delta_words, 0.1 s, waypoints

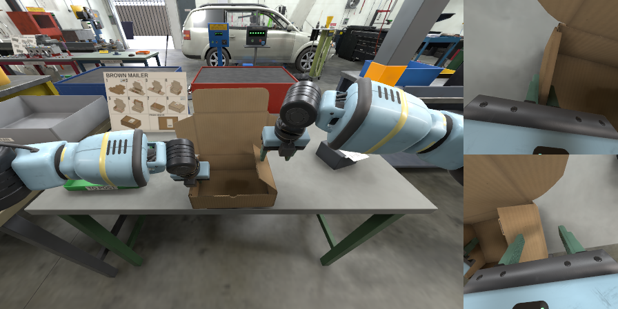R 137 330 365, -1 95 30, 100 0 3, 69. L -126 444 364, 0 92 40, 100 -1 3, 9. Base. Head 0 41. Camera 468, 0 66 75, 100 0 0

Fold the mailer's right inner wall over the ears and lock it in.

R left 19 down 23 ccw 1 open 1 L down 2 tipaway 1 tipleft 1 close 9 B499499500 E501499
